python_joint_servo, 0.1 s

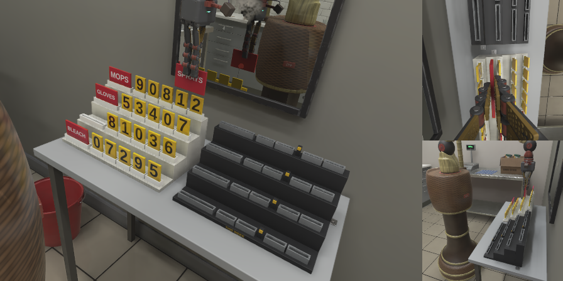R joints -15 30 27 78 1 44 -92, 658 175 1052, 0 2 -100, -96 -27 -1, 5. Torso joints 389. Base. Camera 131 -399 1272, 65 58 -49, 71 -69 13
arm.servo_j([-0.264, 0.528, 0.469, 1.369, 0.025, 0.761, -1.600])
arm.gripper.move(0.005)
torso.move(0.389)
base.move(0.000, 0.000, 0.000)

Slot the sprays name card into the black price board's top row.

arm.servo_j([-0.186, 0.565, 0.449, 1.321, 0.014, 0.789, -1.670])
arm.gripper.move(0.000)
